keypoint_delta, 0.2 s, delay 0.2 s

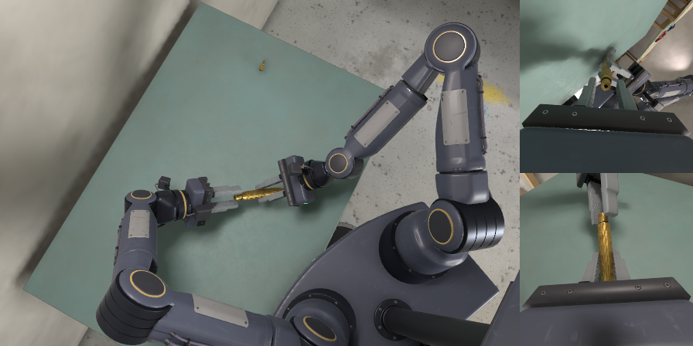R 8 1144 213, -80 56 -19, -23 0 97, 22. L -60 1113 197, 87 46 20, 25 -75 62, 34. Base. Camera 1212, 0 97 22, 100 0 0

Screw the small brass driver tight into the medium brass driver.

R500499500495501521506500479 L500500501492525478509474520 B500500500
